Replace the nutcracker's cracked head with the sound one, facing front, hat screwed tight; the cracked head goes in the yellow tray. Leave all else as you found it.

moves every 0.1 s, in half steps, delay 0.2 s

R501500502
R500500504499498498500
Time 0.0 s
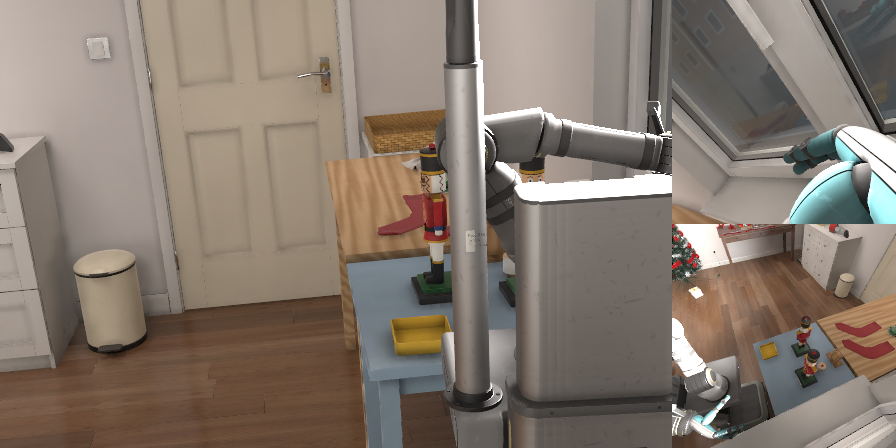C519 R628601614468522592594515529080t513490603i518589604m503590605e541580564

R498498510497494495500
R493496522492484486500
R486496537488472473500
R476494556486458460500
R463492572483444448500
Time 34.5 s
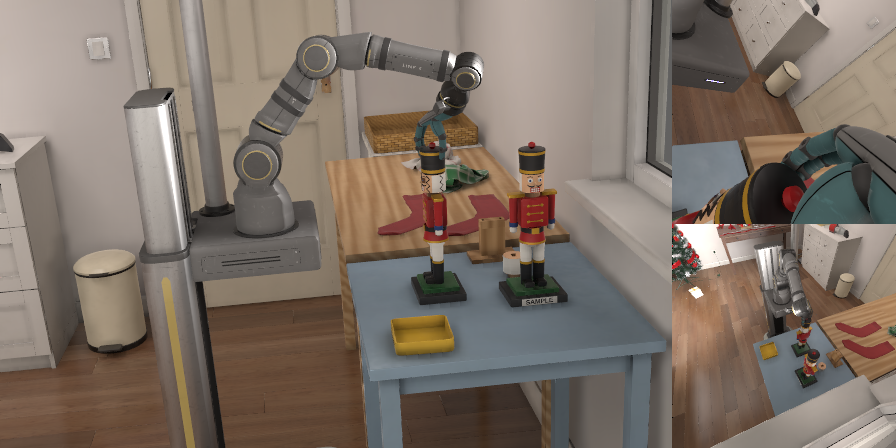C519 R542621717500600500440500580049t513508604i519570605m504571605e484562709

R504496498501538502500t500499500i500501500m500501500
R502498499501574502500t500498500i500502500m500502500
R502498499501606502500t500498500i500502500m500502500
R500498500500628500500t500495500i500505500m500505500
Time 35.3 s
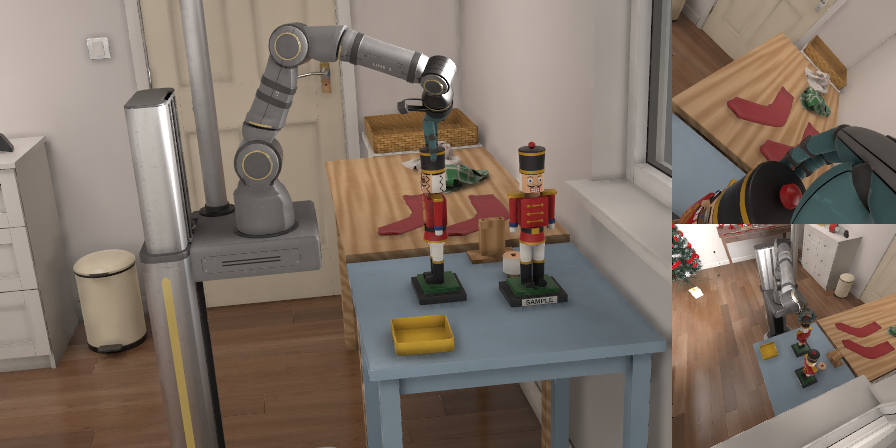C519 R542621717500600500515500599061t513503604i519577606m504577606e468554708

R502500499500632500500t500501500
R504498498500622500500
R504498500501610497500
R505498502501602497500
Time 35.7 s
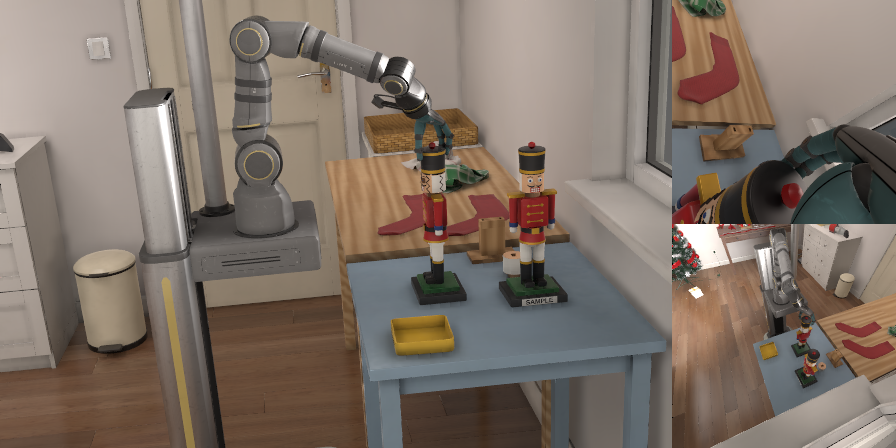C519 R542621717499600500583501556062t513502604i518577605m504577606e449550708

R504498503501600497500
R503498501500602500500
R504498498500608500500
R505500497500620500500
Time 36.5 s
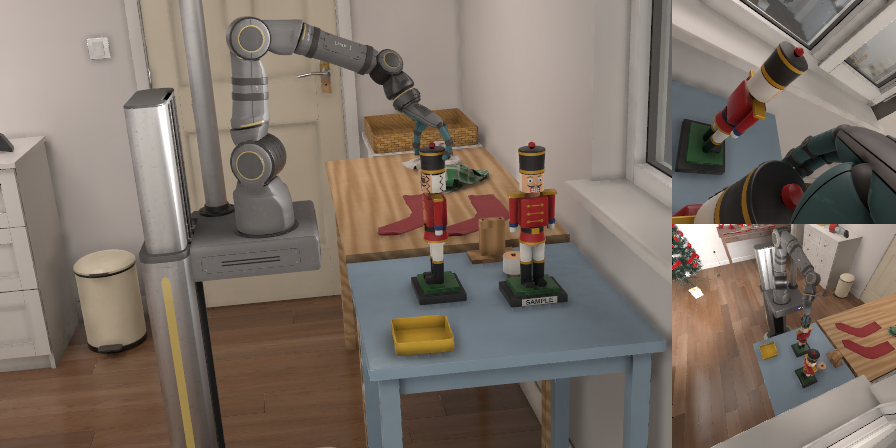C519 R542621718499600501574502433062t513502604i518577605m504577606e450550713

R501502497498638501500
R499502498498638501500
R498502496499616503500
R498500496499574503500
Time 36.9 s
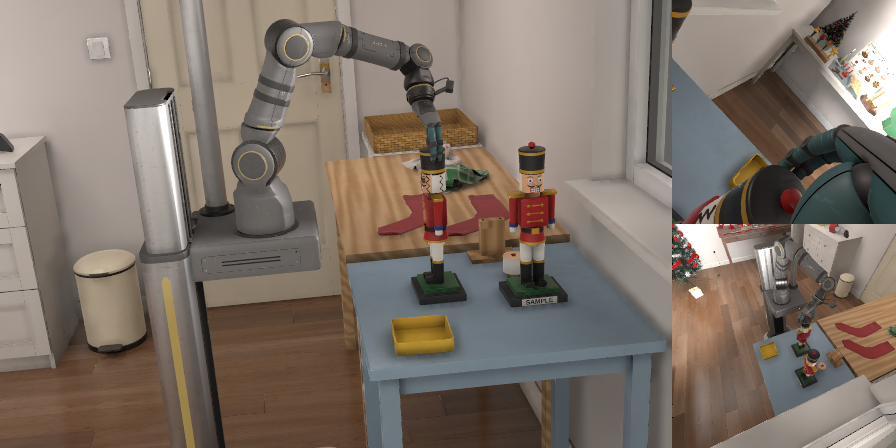C519 R543621717501600501488501401062t513502604i518577605m504577606e476557711

hold
hold
hold
hold
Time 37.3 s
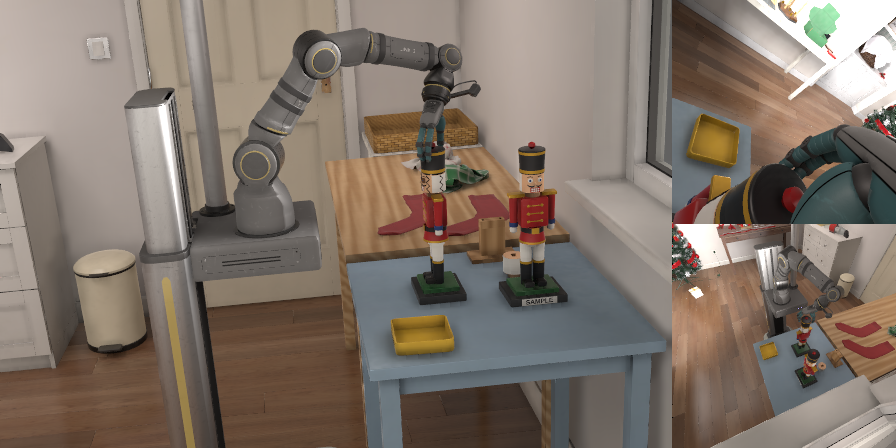C519 R543621717500600500448500414062t513502604i518577605m504577606e483561711

Rt500505500i500496500m500495500
hold
Rt500505500i500496500
Rt500500501i500496500m500495500
Rt500499500i500495500m500495500
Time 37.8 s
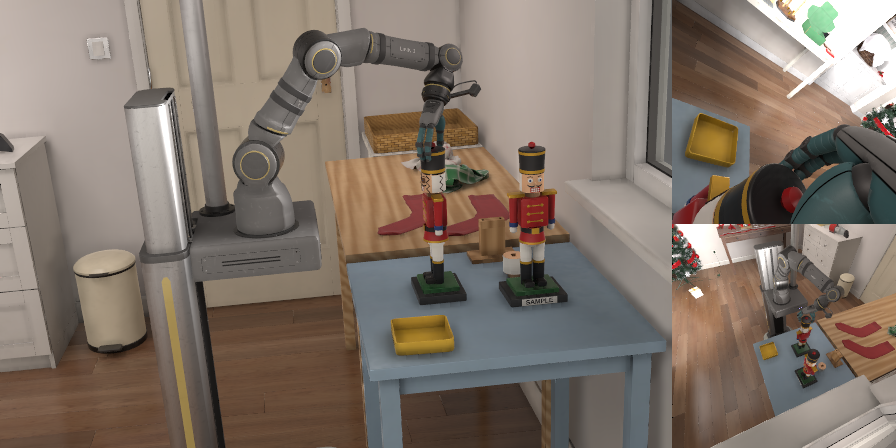C519 R543621717500600500448500414055t513506604i518573605m504573606e483561711

Rm500500499
Rt500508500m500499499
Rt501517499i499493500m500496499
Rt502524497i499488499m500492499
Ri499487499
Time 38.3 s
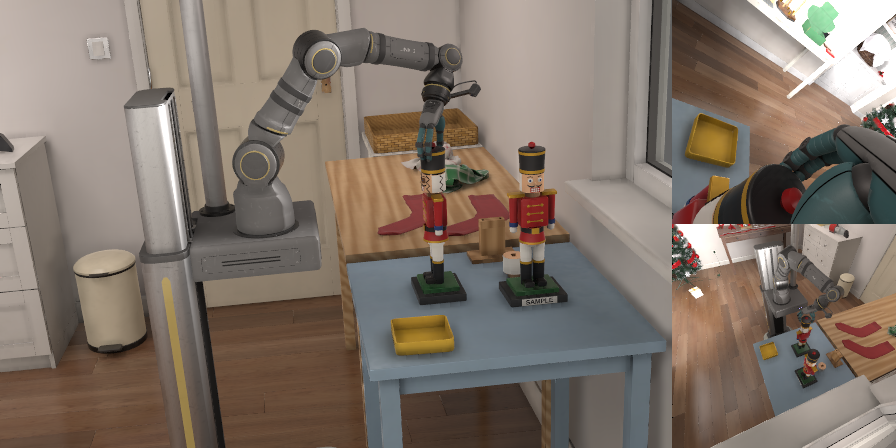C519 R543621717500600500448500414052t513506605i518571606m504571605e483561711

R501500497500480500500t501523497i500485498m500491499
R501498497500440500500
R500498500501400497500
R500498500501378497500
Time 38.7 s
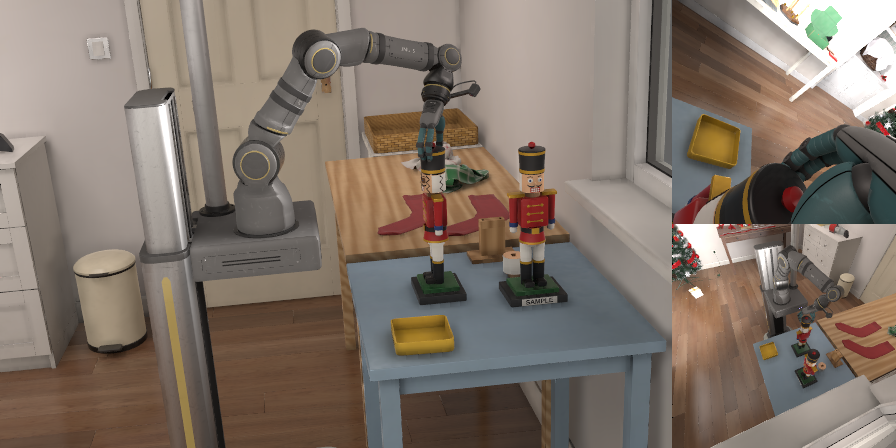C519 R543621717500600500454500411050t513508605i518570605m503570605e483561711

R500498500500370500500
R500498500498370501500
R500498500500370500500
R499498498500370500500
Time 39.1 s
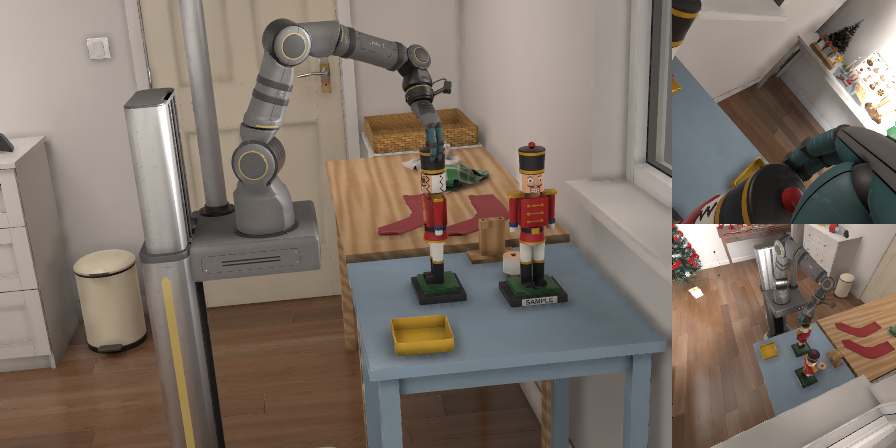C519 R543621718500600500533500406050t513507605i518570605m503570605e462552712

R499498498500374500500
R499498498500380500500
R499498498502388499500
R501498497502394499500
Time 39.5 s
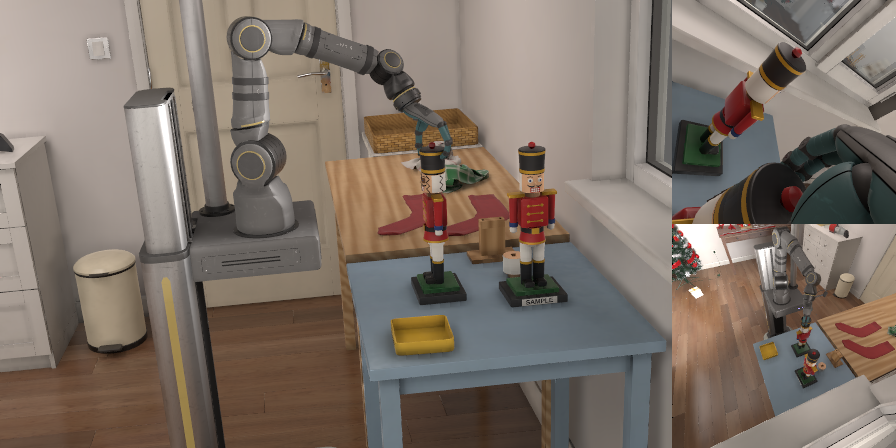C519 R542621718499600500585501447050t514508605i519570605m503570605e448550714

R501498497502398499500
R501500497502398499500
R501500497502394499500
R501498497503388501500
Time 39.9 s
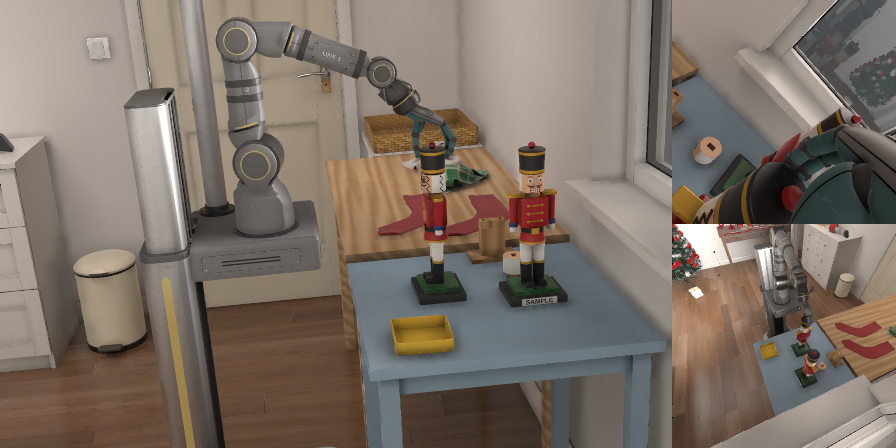C519 R542621718500600499599501517049t514508605i519570605m503570605e443550710

R501498497503380501500
R503498496503374501500
R503498496502370499500
R503498496503370501500t499522496m501491498
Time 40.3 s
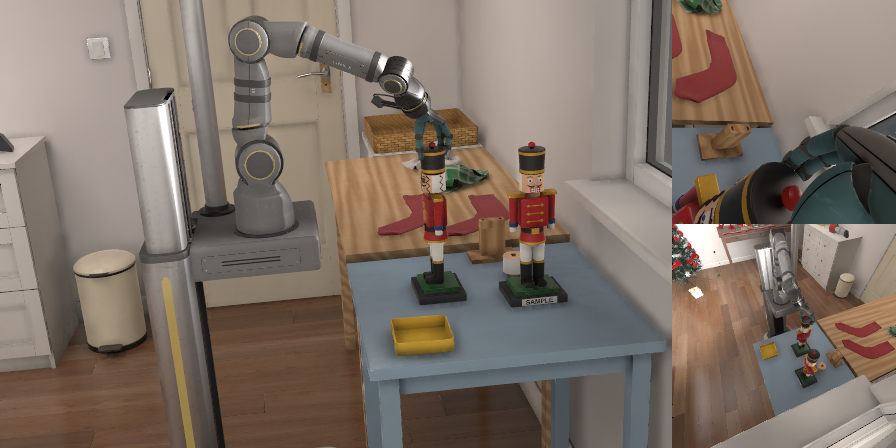C519 R542621718500600499572501570049t514508605i519571605m503571605e450550708

R503498496503370501500
R503500496501368502500
R501498497501368502500
R501498497501378502500
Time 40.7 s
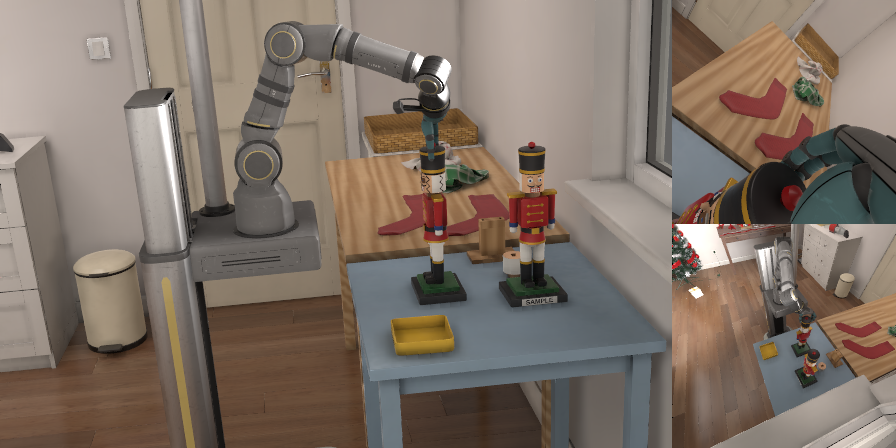C519 R542621717501600500502500600049t514509605i519571605m504571605e469554709

R503498496501418502500
R502498499501460502500
hold
hold
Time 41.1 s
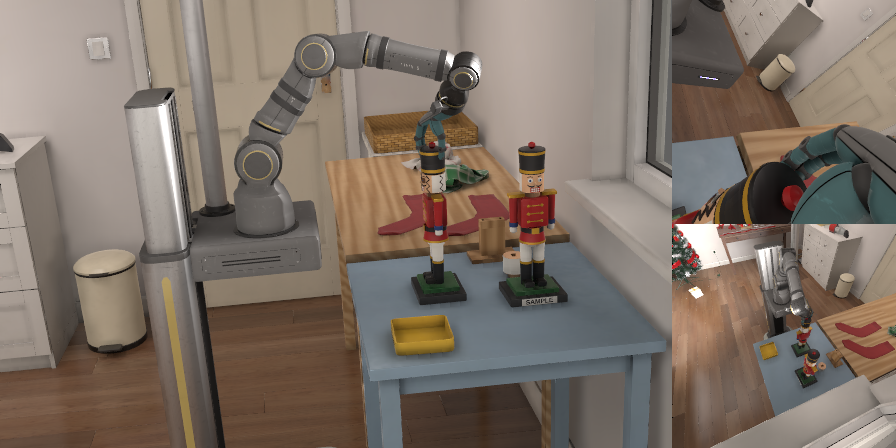C519 R542621717501600500441500581049t513509605i519571605m504571605e483561709

R502498499t499520497
Rt499510500i499493500m500495500
R502498499498506501500t500499500i500501500m500501500
R502498499500518500500
R502498499500538500500t500499500i500501500m500502500
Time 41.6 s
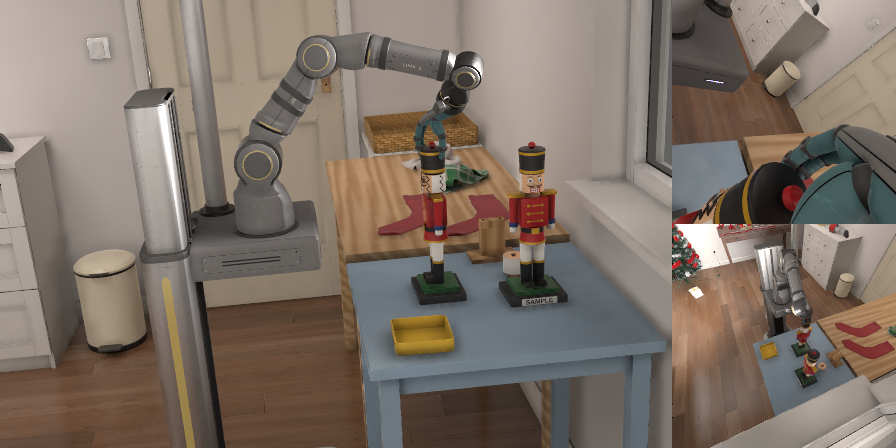C519 R542621717501600500440500580050t513508605i519571605m504571605e484562710

R502498499500572500500t500498500i500502500m500502500
R500498500500606500500t500497500i500503500m500503500
R500498500500628500500t500495500i499505500m500504500
R498498501502636499500t500497500i499503500m500502500
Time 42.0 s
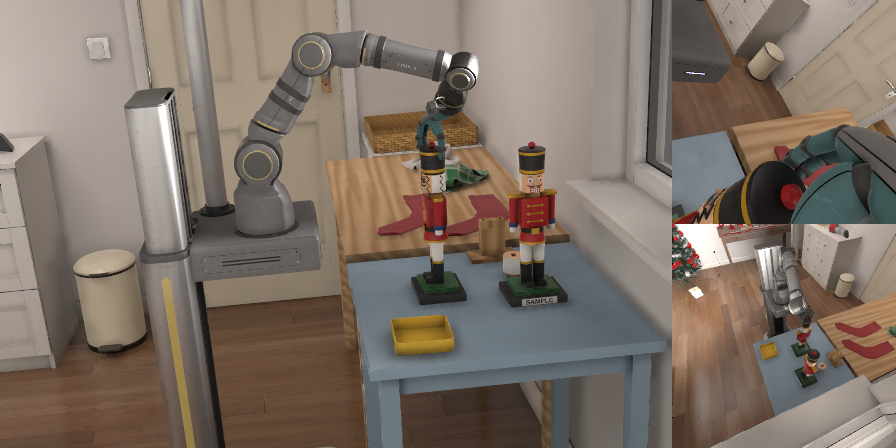C519 R542621717501600500465501594055t513506605i519574605m504574605e478558709

R500498500502638499500i499500500
R500498500502638499500
R502500499500636500500
R502500499500632500500
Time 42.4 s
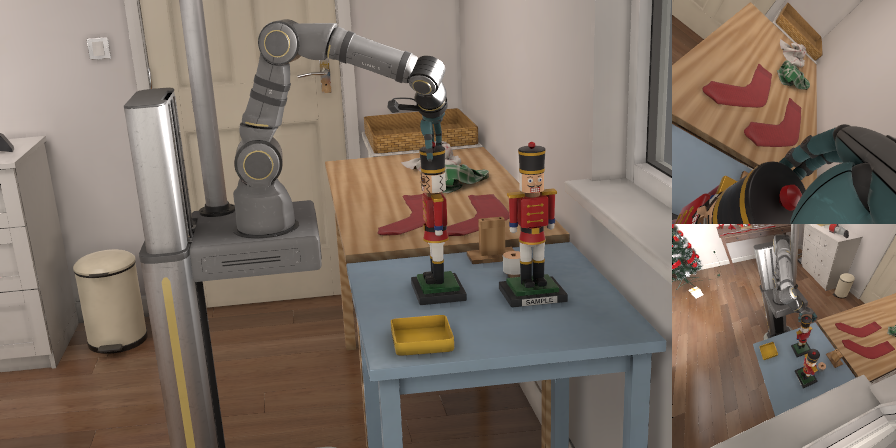C519 R542621718500600500535500594062t513502605i518577605m504577605e463552709

R504500498500622500500
R504498500501610497500
R504496500501602497500
R504498500502600499500
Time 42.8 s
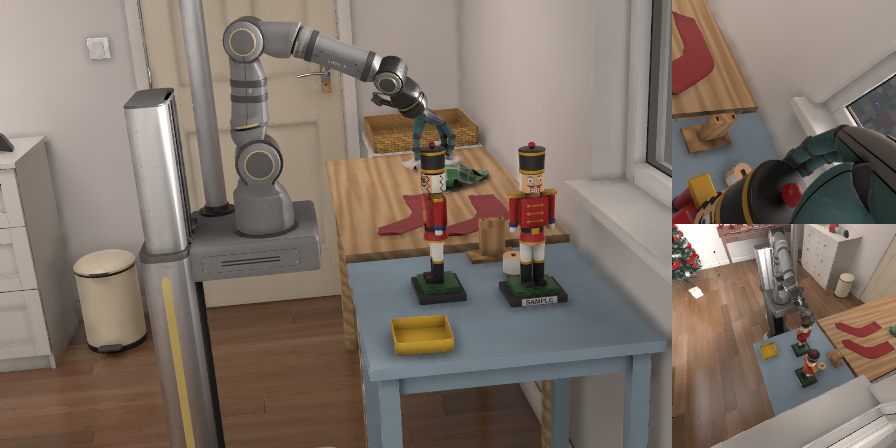C519 R542621717499600500595501532061t513502605i518576605m504577605e443550709

R504498500500602500500
R504500498500608500500
R504500498499620498500
R505498497499632498500
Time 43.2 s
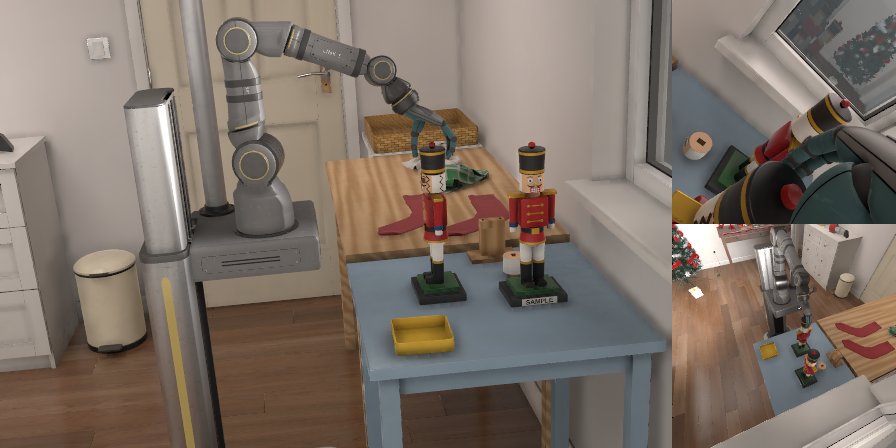C519 R542621718499600500598501481061t513502605i518576605m504577605e442550712

R505498497499638498500
R505498497499640498500
R503500496499640498500
R501500497498638501500
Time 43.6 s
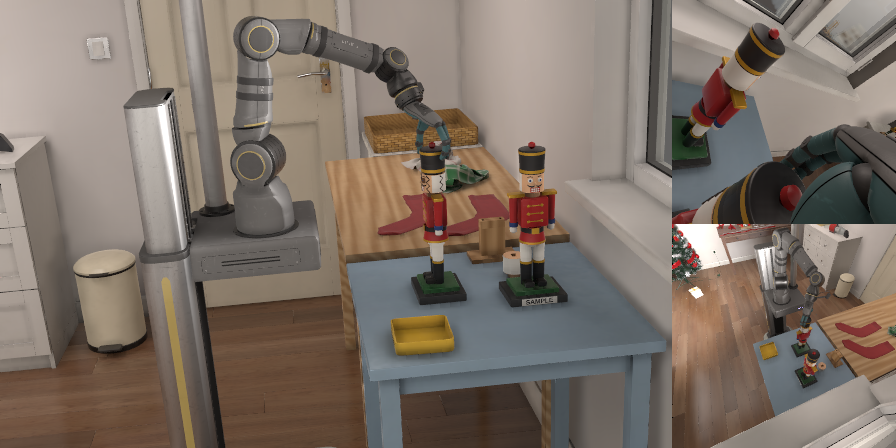C519 R542621718499600501549501413061t513502605i518576605m504577605e460552712

R498502496498638501500
R498502496498616501500
R498500496498574501500
hold
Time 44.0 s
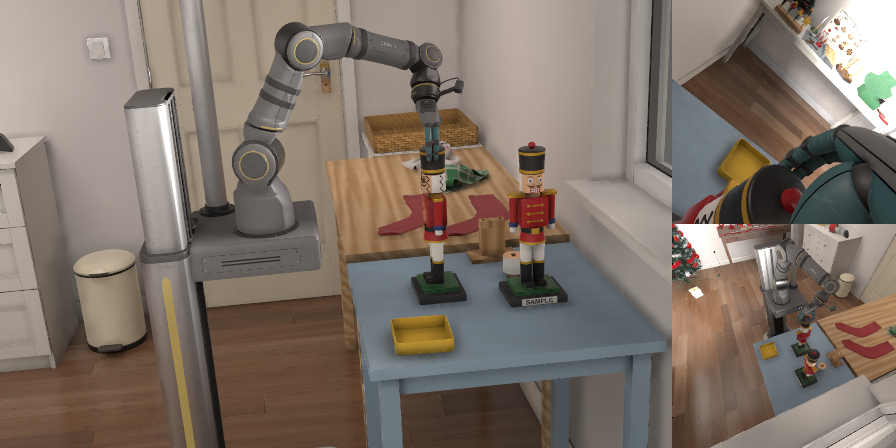C519 R543621717501600501468501405061t513502605i518576605m504577605e480559711

hold
hold
hold
Rt500504500i500495500m500495500
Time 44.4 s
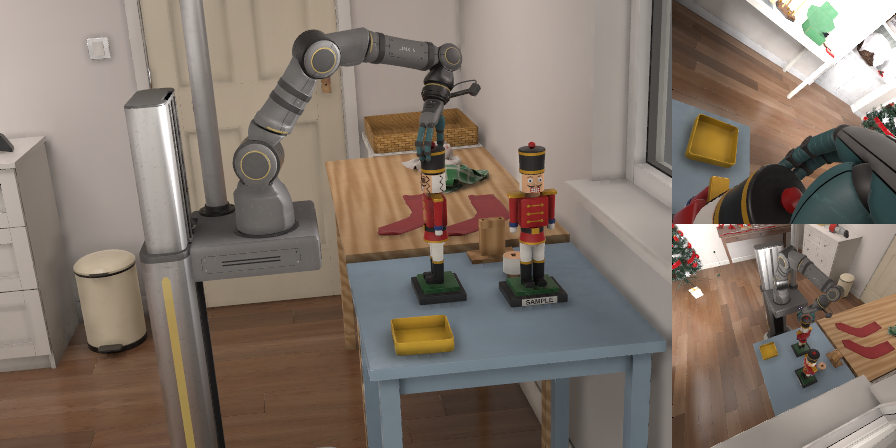C519 R542621717500600500448500415061t513502605i518576605m504577605e483561711

hold
Rm500495500
Rt500504500i500495500m500495500
Rt500499500i500495500m500495500
Rt500499500i499500500m500499500
Rt500508500i500496500m500498499
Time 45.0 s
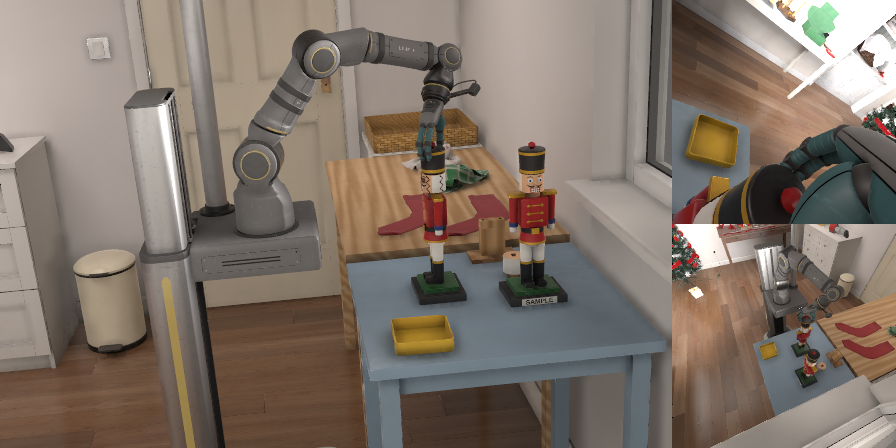C519 R542621717500600500448500414053t513505605i518570605m504571606e482561711

Rt501518499i500491499m500496499
Rt501524497i500486498m500493498
hold
R502500499500480500500t501523496i499485498m500491498e492494493
R502500499500440500500m500491499
R500498500500400500500t501522497
R500498500500376500500
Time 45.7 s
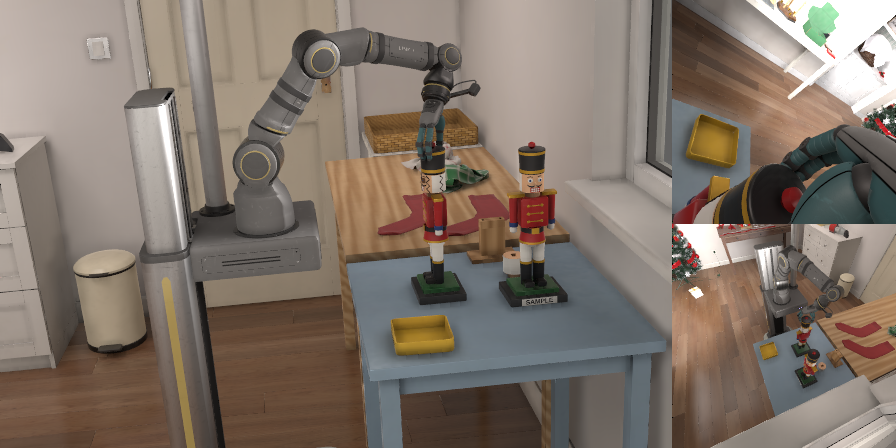C519 R543621717500600500450500413049t513508605i518569605m503570605e482561711

R500498500500370500500
R500498500500370500500
R500498500500370500500
R498498501500370500500
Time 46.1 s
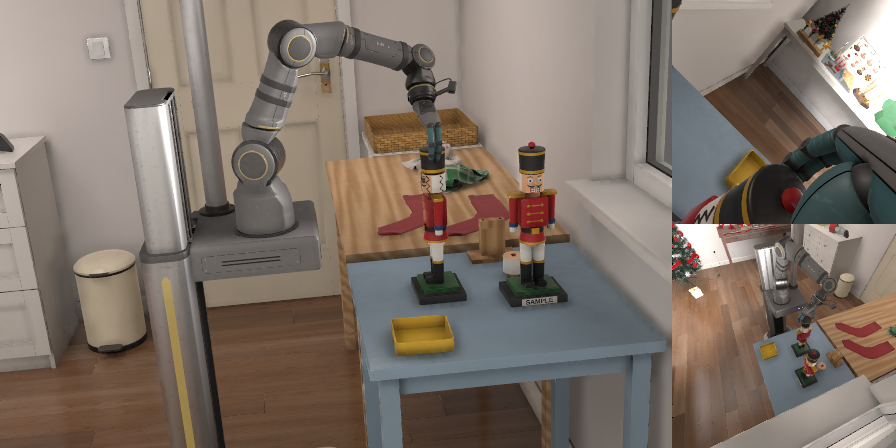C519 R543621717500600500524500403049t513507605i518569605m503570605e462552711

R497500499500374500500
R497500499502382499500
R499498498502388499500
R501498497502394499500
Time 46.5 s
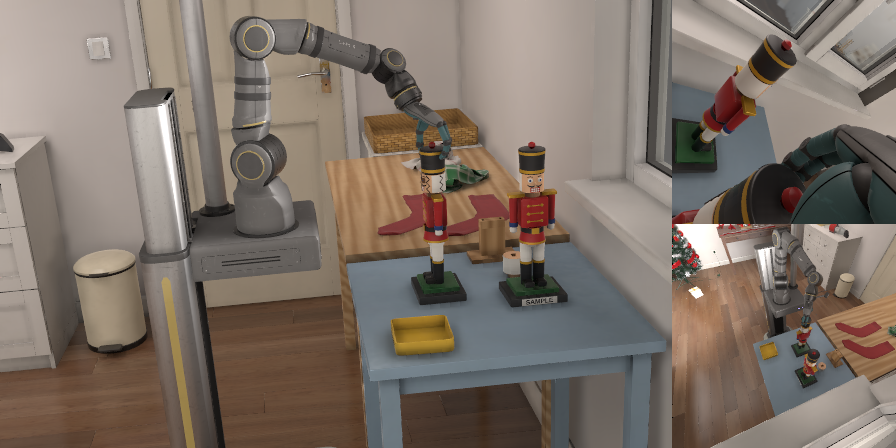C519 R543621718499600500580501440049t514508605i518569605m503570605e447550714

R501498497502398499500
R500500496500398500500
R500500496500394500500
R500500496503388501500t498522496
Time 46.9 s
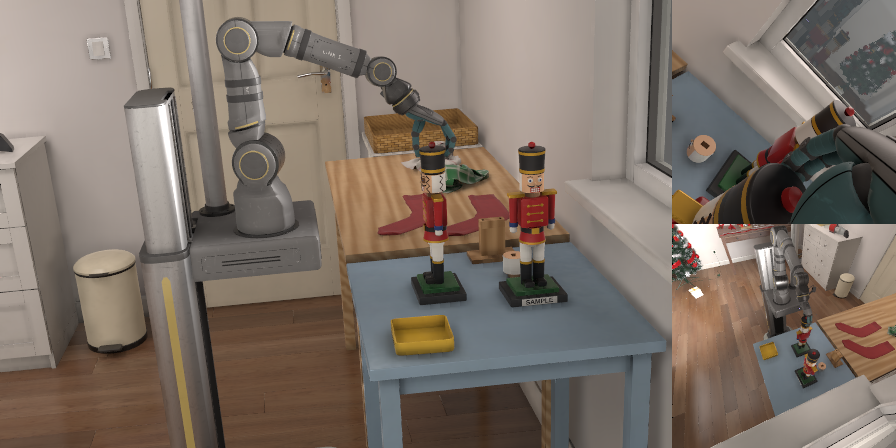C519 R542621718500600500600500502049t514508605i518569605m503570605e442550711

R500498496503380501500
R500498496503374501500
R503498496503370501500
R503498496503370501500
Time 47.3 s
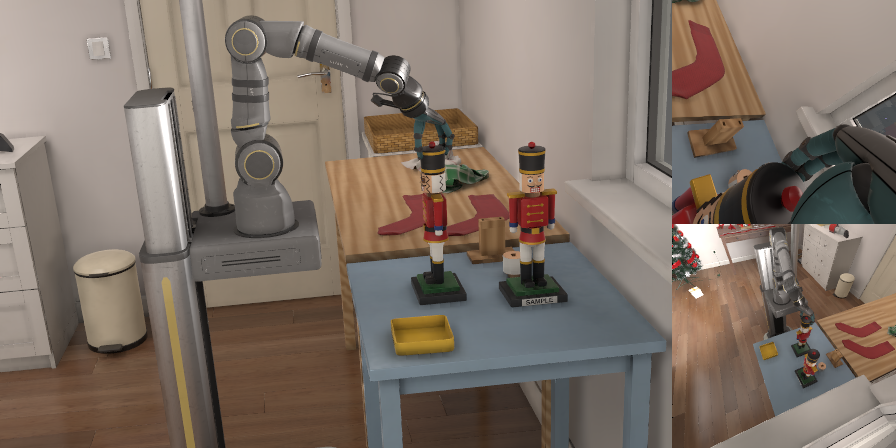C519 R542621718500600499578501563049t514508605i518570605m503570605e450550708

R503498496503370501500
R503498496501370502500
R503500496501368502500
R503498496501378502500
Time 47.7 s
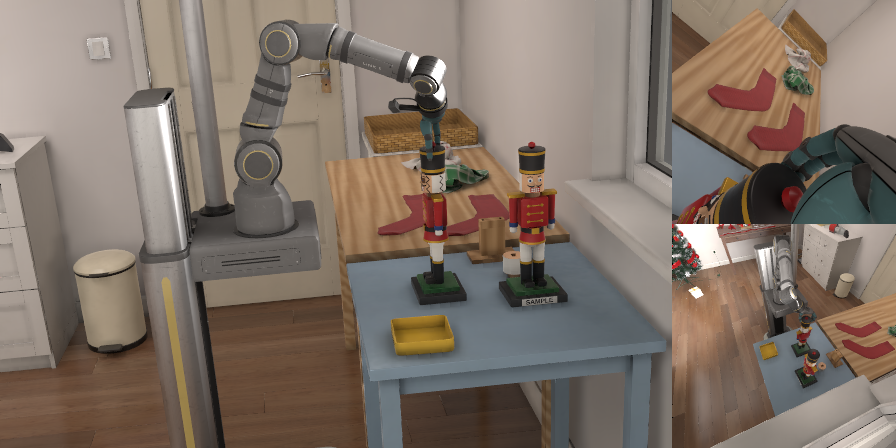C519 R542621718501600500511500599049t513508604i518570605m503570605e469554709

R503498496501418502500
R504498498499460503500
hold
hold
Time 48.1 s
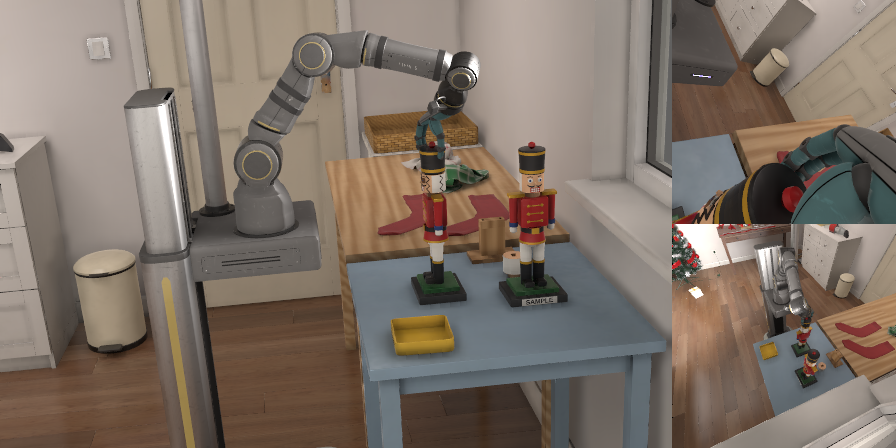C519 R542621717501600501444500583049t513508604i518570605m503571605e483561709

hold
R502498499500502500500t499515499i499489499m501493499
R502498499500506500500t500504500i500497500m500498500
R502498499500520500500t500499500i500501500m500501500
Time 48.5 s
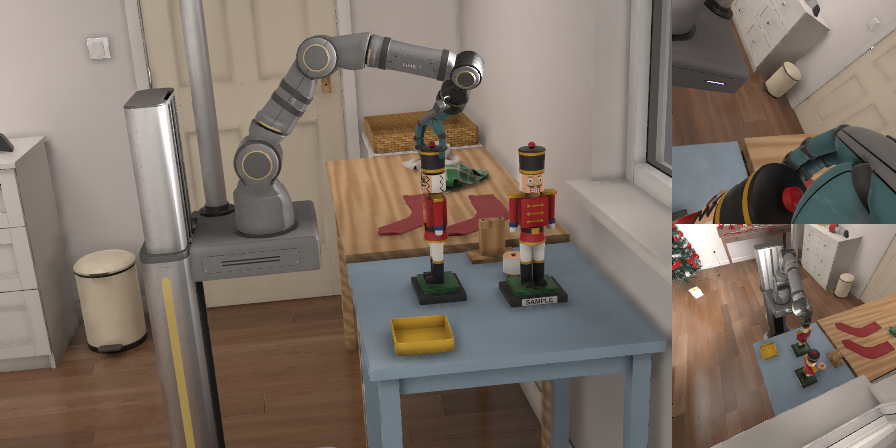C519 R542621717500600500440500580049t513508604i518570605m503571605e484562709

R504498498501538502500t500499500i500501500m500501500
R502498499501574502500t500498500i500502500m500502500
R502498499500606500500t500498500i500502500m500502500
R500498500500628500500t500495500i499505500m500505500
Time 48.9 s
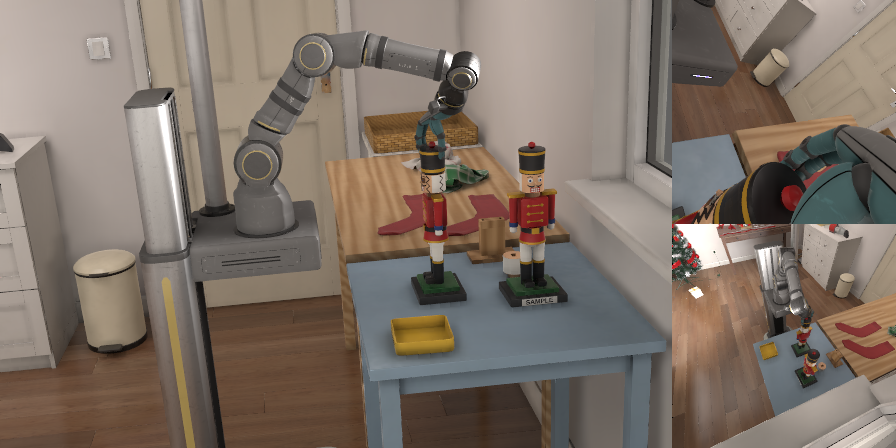C519 R542620717500600500451500587054t513506604i518572605m503573606e483561709

R500498500500636500500t500496500
R500498500500638500500i499502500m500502500
R502498499500638500500
R502500499500636500500t500501500i500499500
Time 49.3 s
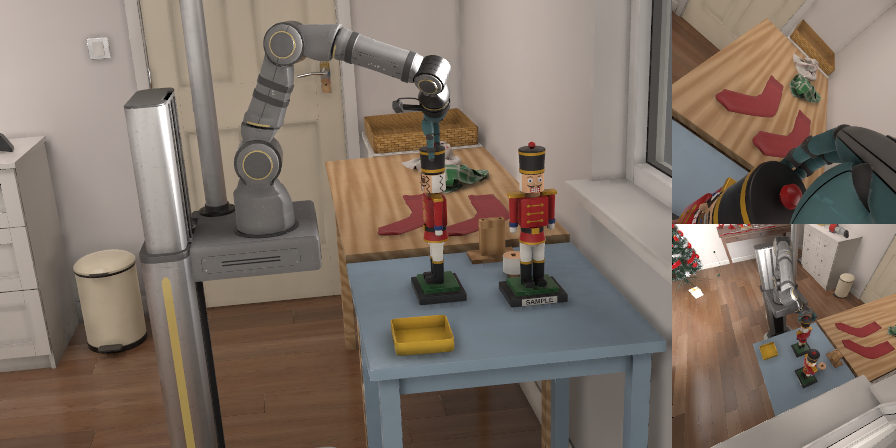C519 R542620717500600500525500597062t513502604i518577605m503577606e468554708

R502500499500632500500t500501500
R502500499500622500500
R503498501501610497500
R505496502501602497500
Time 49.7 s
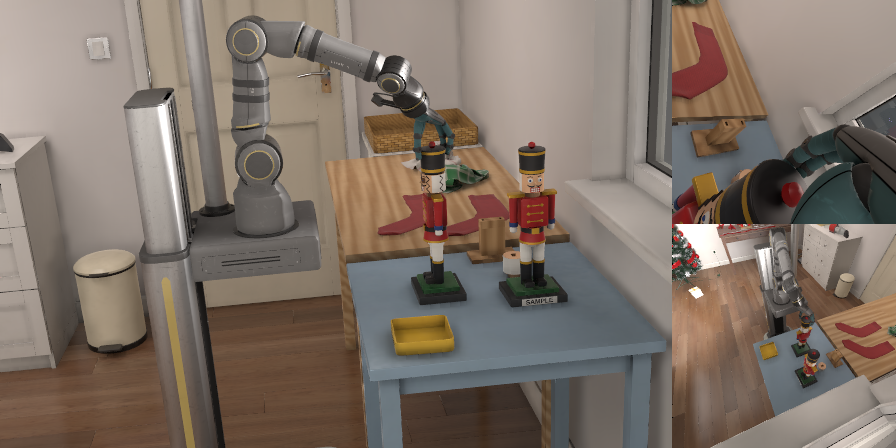C519 R542621717498600499592502540061t513502604i518577605m503577606e446550708

R505498502501600497500
R504498500500602500500
R504500498500608500500
R505500497500620500500
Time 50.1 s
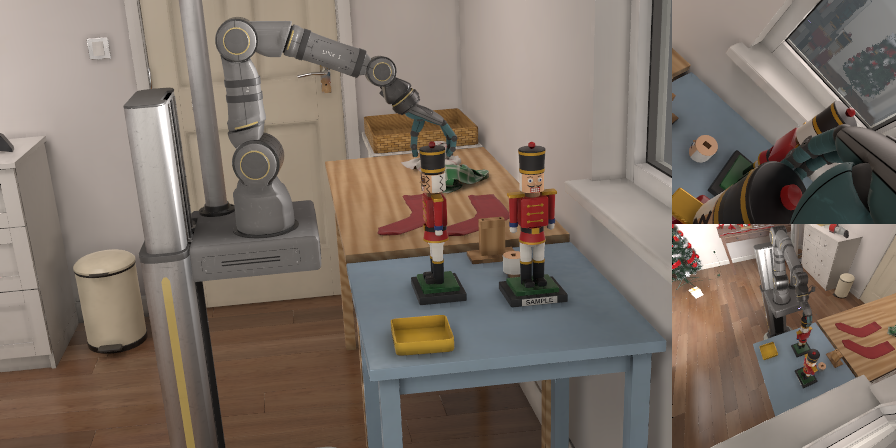C519 R542621718499600500599501488061t513503604i518576605m503577606e442550711

R505498497499632498500
R505498497498638496500
R504498495498640496500
R503500496499638498500
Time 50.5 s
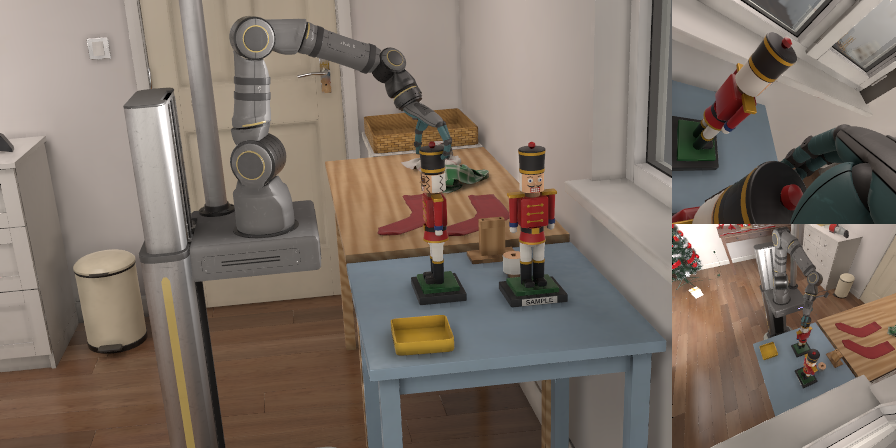C519 R542621718499600501566502425061t513503604i518576605m503577606e449550713

R500500496498638501500
R498502496499638503500
R498502496499618503500
R499502498498574501500
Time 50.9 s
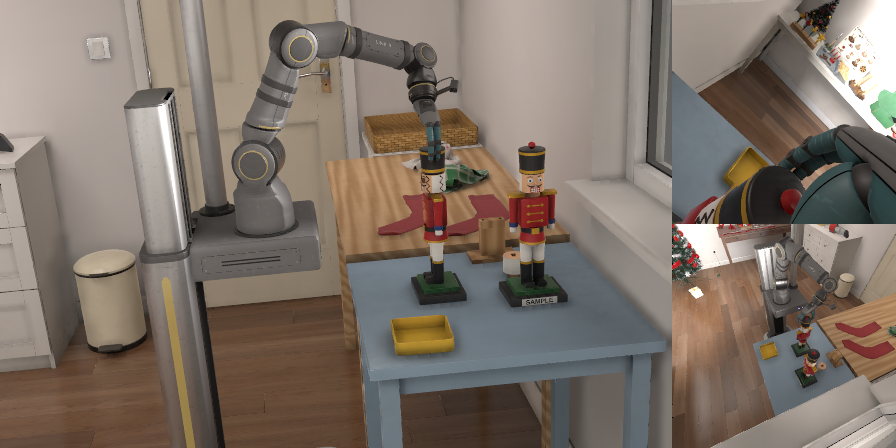C519 R543620717501600501478501402061t513503604i518576605m503577606e476557711

hold
hold
R499498498
hold
